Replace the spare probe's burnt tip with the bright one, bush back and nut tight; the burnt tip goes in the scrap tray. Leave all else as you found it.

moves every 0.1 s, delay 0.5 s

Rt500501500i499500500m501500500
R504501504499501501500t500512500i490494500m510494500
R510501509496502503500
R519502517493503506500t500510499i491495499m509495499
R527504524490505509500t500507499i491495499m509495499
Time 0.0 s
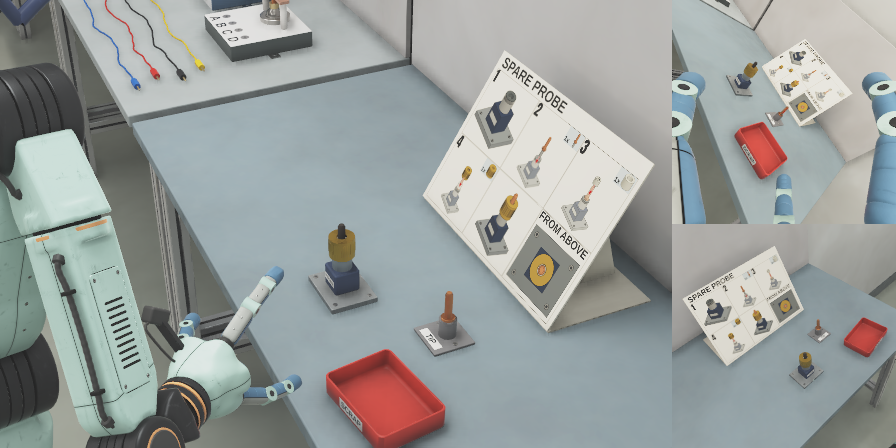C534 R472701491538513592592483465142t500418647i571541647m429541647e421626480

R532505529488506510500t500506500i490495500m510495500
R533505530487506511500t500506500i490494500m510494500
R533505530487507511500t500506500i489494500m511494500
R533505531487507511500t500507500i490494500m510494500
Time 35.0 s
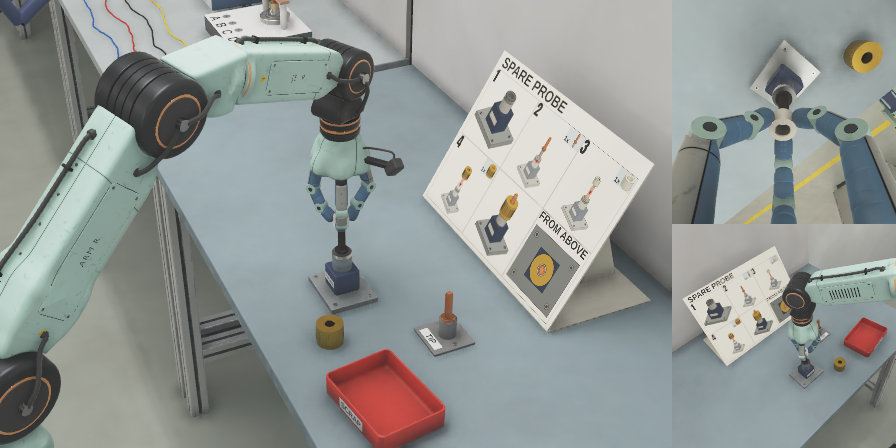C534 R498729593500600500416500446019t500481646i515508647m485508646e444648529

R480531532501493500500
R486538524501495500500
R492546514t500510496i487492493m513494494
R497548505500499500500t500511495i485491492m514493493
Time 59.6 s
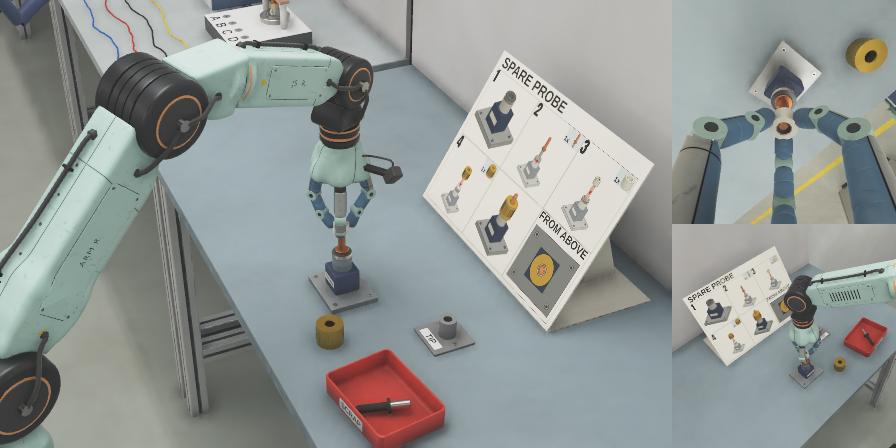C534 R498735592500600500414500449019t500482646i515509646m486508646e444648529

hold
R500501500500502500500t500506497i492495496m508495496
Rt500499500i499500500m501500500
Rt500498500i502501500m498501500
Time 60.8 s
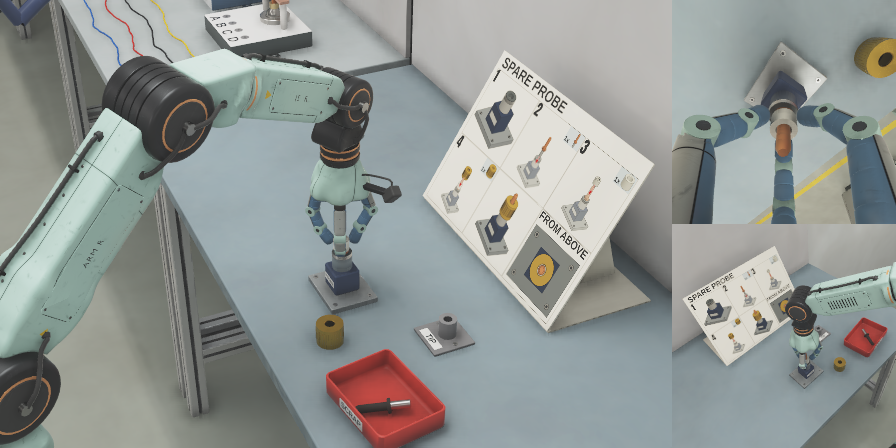C534 R498742592500600500413500450034t500474646i521512646m479512647e445650530

R500466496
R498474482499501500500
R495490467
R494502457500501500500
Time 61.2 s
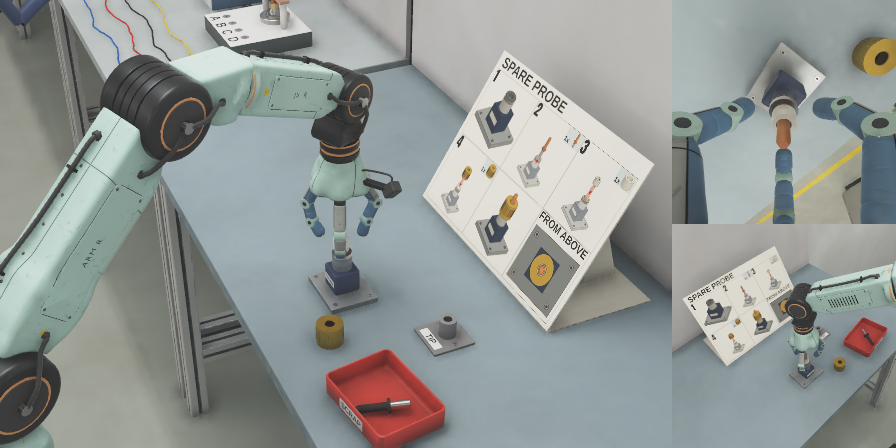C534 R498738592500600500413500450060t500462646i533519646m467519646e445649529

R493511454500501500500
R493520455500502500500
R494527461
R497535473
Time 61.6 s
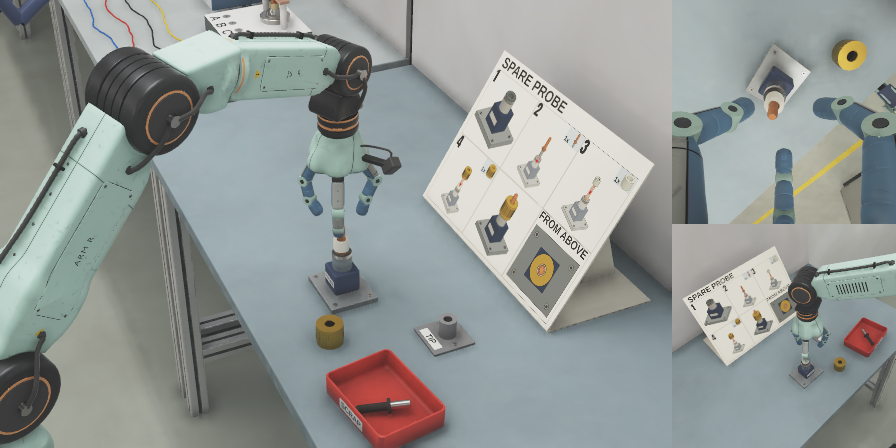C534 R497727587500600500413500451061t500462646i533519646m467519646e442644525

R499540486499500500500
R499535495
R499524499
R500512500
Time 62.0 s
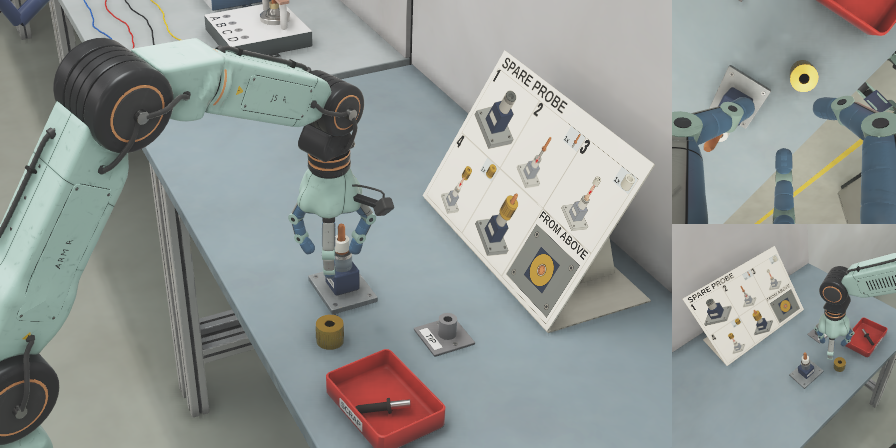C534 R494733567500600501412501453061t500462646i533519646m467519646e437636513

hold
hold
R500500500
R500502500t500505500i496498500m504498500
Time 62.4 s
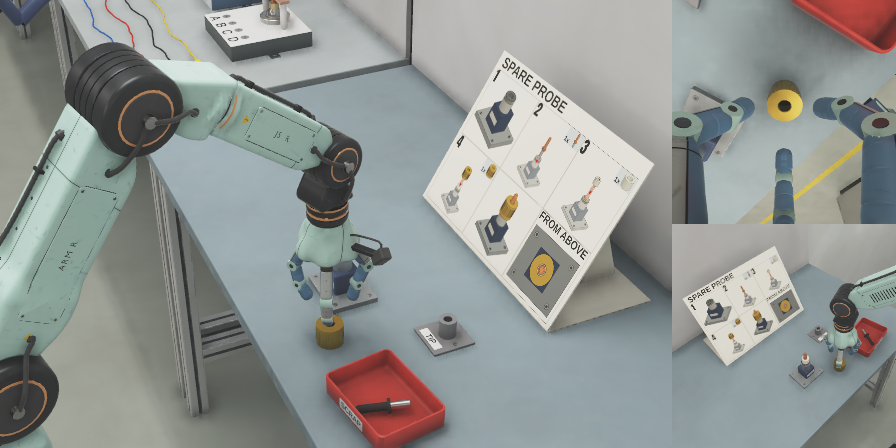C534 R493749561500600500412500453061t500462646i533519646m467519646e439638513

R500509500
R500516500m504498500
R500519500t500505500i496498500m504498500
R500519500i496498500m504498500
R500515500t500504500m504498500
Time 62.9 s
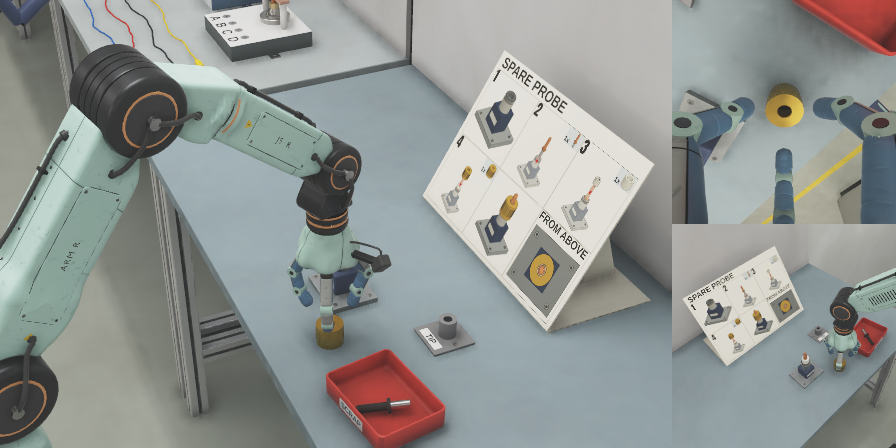C534 R493751561500600500412500453060t500462646i533519646m467519646e441638514

R501508500t500504500i497498500m504498500
R500504500t500504500i497498500m504497500
Rt500504500i497498500m504497500
R500500500t500504500i497498500m504497500
